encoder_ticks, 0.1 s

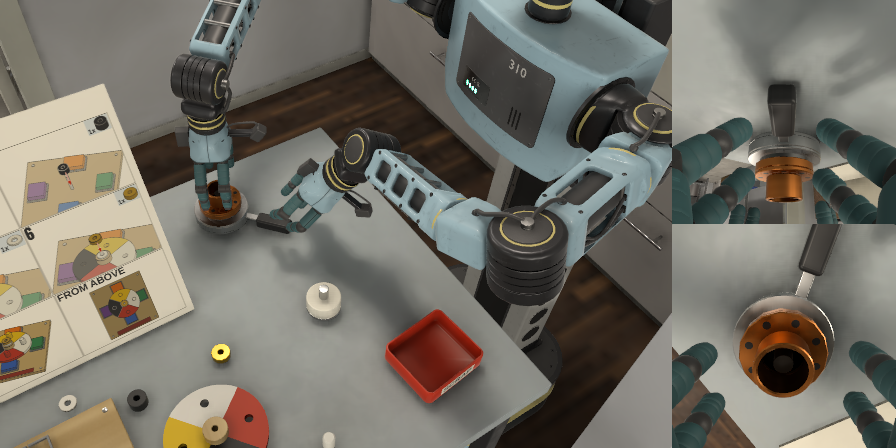R joints 110 36 -119 85 -72 76 160, 537 -200 89, 0 0 -100, 47 88 0, 81, tips 19 -49 131, 19 48 131, -19 48 131, -19 -48 131. L joints 92 19 -104 110 -125 52 147, 450 -101 66, 40 -46 -79, 75 66 0, 39, tips 19 27 131, 19 -27 131, -19 -27 131, -19 27 131. Torso joints 700. Camera 796 586 945, -35 -54 -77, -85 52 2
3302,2460,697,3011,1231,2910,3870,81,19,-49,131,19,48,131,-19,48,131,-19,-48,131,3092,2262,868,3304,623,2638,3723,39,19,27,131,19,-27,131,-19,-27,131,-19,27,131,700

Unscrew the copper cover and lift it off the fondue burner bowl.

3273,2457,687,3008,1215,2878,3875,81,19,-49,131,19,49,131,-19,49,131,-19,-49,131,3058,2227,857,3256,586,2633,3742,39,19,27,131,19,-27,131,-19,-27,131,-19,27,131,700
